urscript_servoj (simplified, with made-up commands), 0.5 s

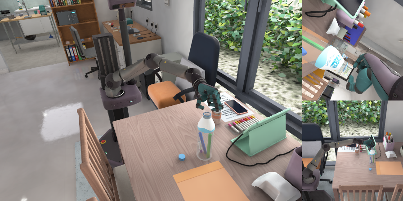R joints -53 62 -62 43 -9 25 -22, 806 288 282, 71 -68 -18, 69 72 -2, 16, tips 17 25 107, 17 68 107, 6 43 73, -10 41 64, -21 40 58. Torso joints 482. Camera 1396 -120 780, -82 24 -53, 33 94 -8
servoj([-0.9290, 1.0891, -1.0893, 0.7545, -0.1610, 0.4405, -0.3889])
rq_move(213)
set_thumb([0.017, 0.025, 0.107])
set_index([0.017, 0.068, 0.107])
set_middle([0.006, 0.043, 0.073])
set_ring([-0.010, 0.041, 0.064])
set_little([-0.021, 0.040, 0.058])
set_torso([0.482])

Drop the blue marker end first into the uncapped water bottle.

servoj([-0.9519, 1.0765, -1.0944, 0.7590, -0.1655, 0.4597, -0.3898])
rq_move(179)
set_thumb([0.015, 0.017, 0.107])
set_index([0.016, 0.077, 0.107])
set_middle([0.006, 0.043, 0.074])
set_ring([-0.010, 0.040, 0.066])
set_little([-0.021, 0.040, 0.059])
